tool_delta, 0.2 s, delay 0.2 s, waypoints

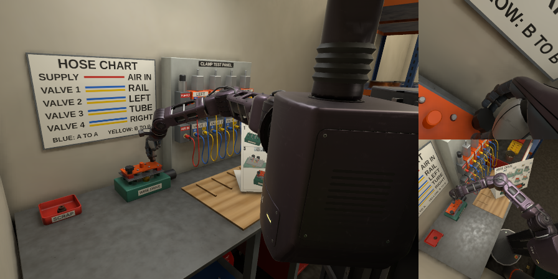R -225 374 922, 1 100 -1, -52 1 85, 38, tips 12 14 104, 20 64 106, 6 65 106, -8 33 53, -18 32 47. Base. Camera 497, 1 30 95, 100 -4 0

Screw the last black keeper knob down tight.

R500501499499501438499t501501500i500501500m500499499r499500503l501500501 B500500500
